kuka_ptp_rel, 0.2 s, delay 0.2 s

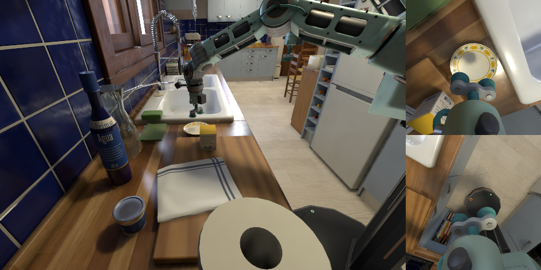R joints 139 -3 64 94 57 -47 9, 457 39 287, 0 0 -100, 0 -100 0, 40. L joints 111 6 -25 58 -34 -49 12, 674 386 84, -1 0 -100, 0 -100 0, 40. Torso joints 741. Camera 136 896 410, 61 -62 -50, -72 -69 -2

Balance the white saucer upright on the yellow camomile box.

R: PTP_REL {A1 -0.08, A2 -0.07, A3 -0.13, A4 -0.19, A5 -0.02, A6 -0.06, A7 -0.15}
L: PTP_REL {A1 -0.86, A2 0.12, A3 0.25, A4 -0.61, A5 0.28, A6 0.20, A7 -0.03}
